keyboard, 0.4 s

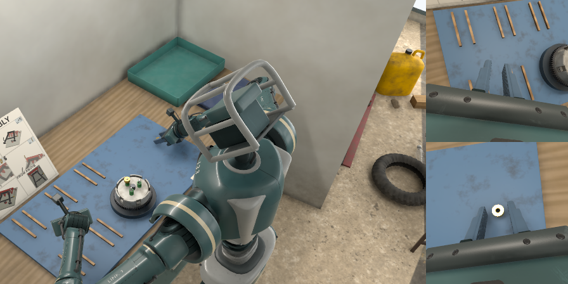R -98 1359 1320, -65 70 30, 41 0 91, 37. L -344 1236 811, -32 75 58, 87 -1 49, 21. Base. Camera 2233, 7 72 69, 100 -9 0

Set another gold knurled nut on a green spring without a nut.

R> a3 f3 w1
